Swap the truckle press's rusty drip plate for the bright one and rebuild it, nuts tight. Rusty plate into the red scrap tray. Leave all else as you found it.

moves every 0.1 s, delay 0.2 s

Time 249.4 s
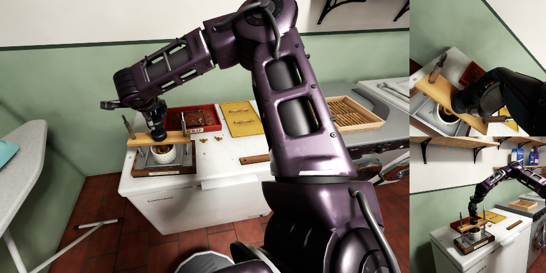C546 R456583348500600500492500600047t513512605i518571605m504571606r490564603l477566592e523515322 E470546

R500515498
R499512498
R500509498
R500506498e498502501
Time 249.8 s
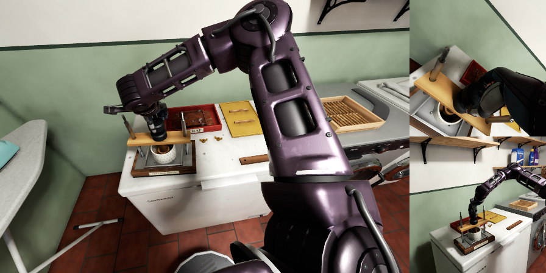C546 R457587348500600500492500600047t513512605i518571605m504571606r490564603l477566592e522517323 E470546

R500503498e498500500
R499499498500500500500e499499499
Re499499499
R500498499
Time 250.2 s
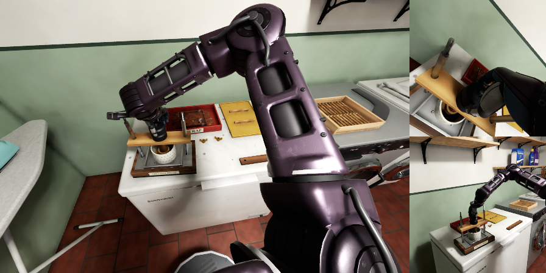C546 R456591348500600500492500600047t513512605i518571605m504571606r490564603l477566592e521519324 E470546

hold
R500500498t501520496i499489499m500492498r500499500
Rt499500500i500499500m500499500r500499500
Rt500498500i500502500m500502500r500502500l500502500
Rt500496500i500504500m500504500r500505500l500504500
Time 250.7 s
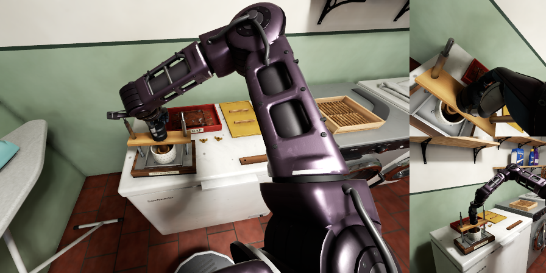C546 R456591348500600500492500600047t513511605i518571605m504571606r490564603l477566592e521518324 E470546

R500499499t500487499i500511500m500510500r500513500l500512499
Rt500483499i500513500m500515500r500517499l500515497
Rt500488500i500509500m500509500r500513499
Rt500496500i500500499m500501500
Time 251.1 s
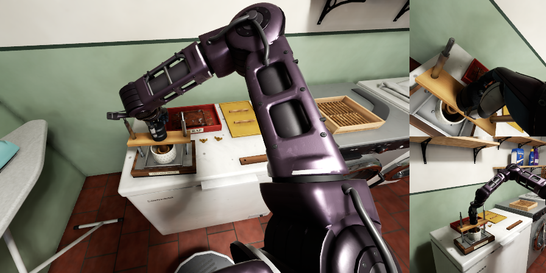C546 R456591348500600500492500600058t513506605i518576606m503576606r490570603l477571592e521518324 E470546

R499495498t500502500i500496500
R499486498m500497500
R500479499
R500477499
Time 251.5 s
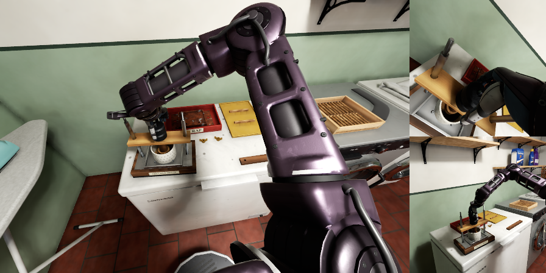C546 R456590348500600500492500600075t513495604i518582605m503583606r489582602l477582589e521518324 E470546

R500483498
hold
hold
hold
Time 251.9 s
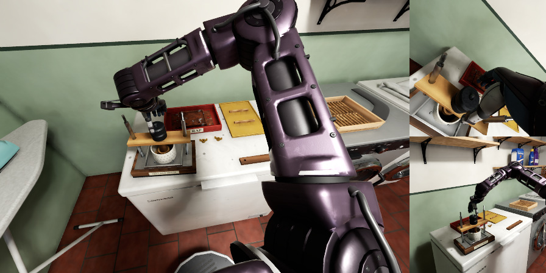C546 R456582348500600500492500600073t513496604i518582605m503582606r489582602l477582589e523515323 E470546

hold
R500499499
Ri500501500
Rt500499500i500502500m500501500r500493500l500499500
Rt500496500i501505500m501504500r500475495l501483504
Rt500494499i502506499m501506499r501454473l505459495
Rt500495499m502506500r502459459l506452473
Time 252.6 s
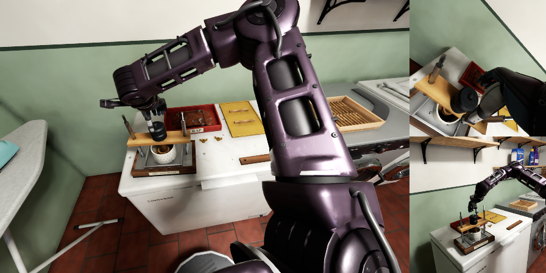C546 R457582348500600500492500600075t513496604i518583605m503583606r490579602l477581589e523515322 E470546

Rr502477463l504468459
Rm501502500r501495480
Rt500499500l500500486
Rr500500498l500500497
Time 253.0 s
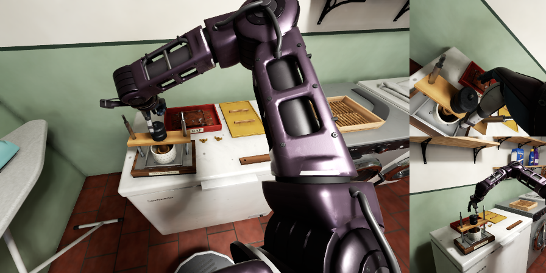C546 R457582348500600500492500600081t513490603i520589604m505589606r491534562l483531559e523515322 E470546

Rr500500498l500500498
hold
R503496502t500512501i500485501m500488500r500500497l500501498
R509489507
R518481515500499500500t500513501i500487500m500488500e522493498
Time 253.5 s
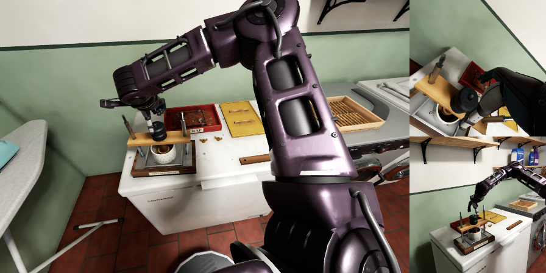C546 R457582348500600500492500600081t513489603i520589604m505589605r492534558l482532551e523515322 E470546

R526474521t500512500i500491500m500488500e530492497
R532469526t500506500i500495500m500495500e535493496
R534468527500499500500t500505500i500496500m500495500e535496496
R536469528t500504500i500498500
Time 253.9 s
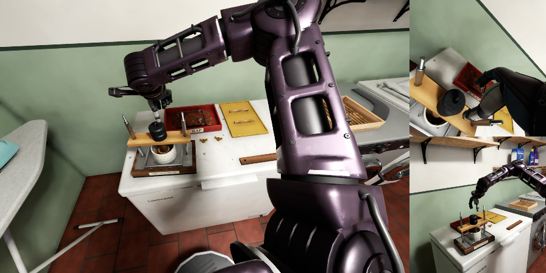C546 R463576354500600500491500600058t513504605i520573605m505575605r492534556l482533550e531513322 E470546

R538471527t501518498i499492499m500491498r500500498l500500499
R541474527501499499500t500506500i500496500m500496500r500500499l501500500
R543478527t500498500i500501500m500499500
R546484525r500500501l500500501e532508494
